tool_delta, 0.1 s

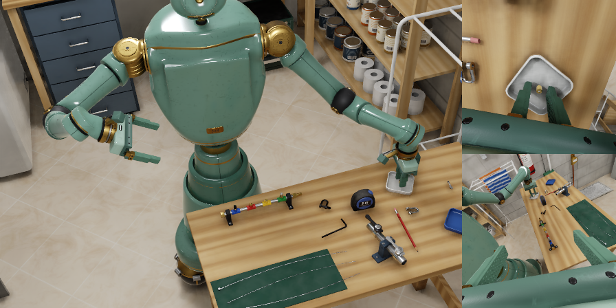R -286 1067 1166, 84 52 15, 9 13 -99, 110. L 460 1431 1319, 1 100 1, -12 -1 99, 26. Base. Camera 1456, -5 69 72, 100 7 0

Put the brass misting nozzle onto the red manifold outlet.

R500500500 L500500499501500500474
